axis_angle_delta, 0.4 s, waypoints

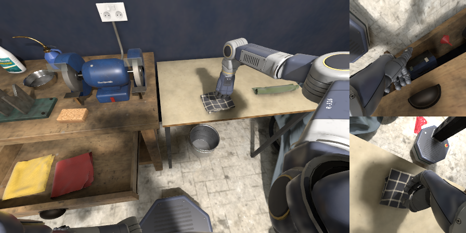R 611 -342 898, 56 -18 -81, -79 17 -59, 16, tips 15 31 124, 21 63 125, 4 62 125, -13 63 122, -28 65 110. L 157 434 714, 100 9 1, -1 0 100, 0, tips 64 -96 80, 20 -33 103, 5 -36 101, -8 -31 95, -22 -29 72. Base. Head -8 53. Camera 106 -11 1400, 59 -8 -80, -14 -99 0

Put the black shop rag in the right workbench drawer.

right position: 2.2 -0.2 -3.5; gripper: 1.6; thumb: 0.0 0.0 0.0; index: 0.0 -0.1 0.0; middle: 0.0 0.0 0.0; ring: 0.0 0.0 0.0; little: 0.0 0.0 0.0
left thumb: 0.0 0.0 0.0; index: 0.0 0.0 0.0; middle: 0.0 0.0 0.0; ring: 0.0 0.0 0.0; little: 0.0 0.0 0.0
base: 0.0 0.0 0.0
